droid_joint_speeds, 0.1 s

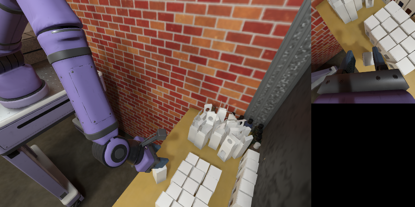R joints -11 54 -13 103 100 47 34, 905 55 139, 36 62 -70, 87 -48 3, 47. Camera 1056 -162 601, -45 61 -65, 81 58 -2

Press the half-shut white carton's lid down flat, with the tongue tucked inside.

[-0.01, -0.01, 0.01, 0.03, 0.02, -0.01, -0.02, 0.50]
